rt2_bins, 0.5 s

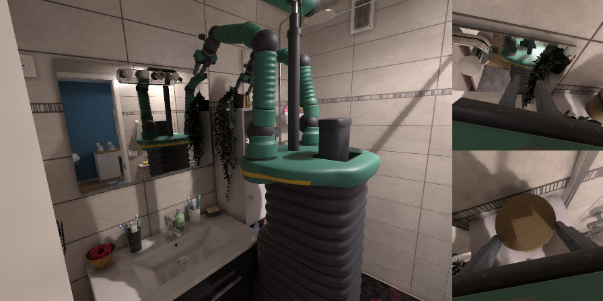R 554 -208 811, 57 -4 -82, -8 -100 0, 108. L 539 145 925, 87 -16 -47, -18 -98 1, 30. Base. Camera -460 830 694, 75 -64 -18, -66 -75 -5

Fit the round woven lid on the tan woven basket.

0 128 128 125 128 128 127 16 128 128 128 128 128 128 185 128 128 128
